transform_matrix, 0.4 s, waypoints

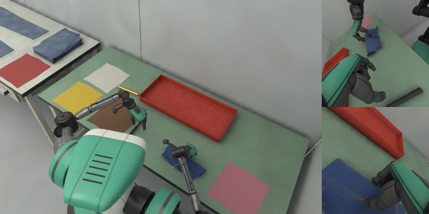R 498 -118 33, 1 0 -100, 99 -16 1, 30, tips 16 9 125, 22 54 127, 3 55 128, -12 57 121, -27 87 110. L 498 196 105, 0 -1 -100, 6 100 -1, 39, tips 15 -10 125, 15 -84 126, 6 -43 75, -10 -41 66, -22 -39 59. Base. Camera -202 -317 1274, 58 31 -76, 49 -87 3
right matrix: 0.162 0.987 0.010 0.498 0.987 -0.162 -0.003 -0.118 -0.002 0.011 -1.000 0.033; gripper: 0.030; thumb: 0.016 0.009 0.125; index: 0.022 0.054 0.127; middle: 0.003 0.055 0.128; ring: -0.012 0.057 0.121; little: -0.027 0.087 0.110
left matrix: -0.998 0.057 0.002 0.498 0.057 0.998 -0.011 0.196 -0.003 -0.010 -1.000 0.105; gripper: 0.039; thumb: 0.015 -0.010 0.125; index: 0.015 -0.084 0.126; middle: 0.006 -0.043 0.075; ring: -0.010 -0.041 0.066; little: -0.022 -0.039 0.059
base: 0.000 0.000 0.000

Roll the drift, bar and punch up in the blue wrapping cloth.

right matrix: 0.162 0.987 0.008 0.499 0.987 -0.162 -0.002 -0.119 -0.001 0.008 -1.000 0.033; gripper: 0.004; thumb: 0.016 0.027 0.123; index: 0.021 0.044 0.124; middle: 0.004 0.047 0.125; little: -0.027 0.089 0.109
left matrix: -0.998 0.057 0.001 0.498 0.057 0.998 -0.011 0.196 -0.002 -0.011 -1.000 0.105; ring: -0.010 -0.041 0.065
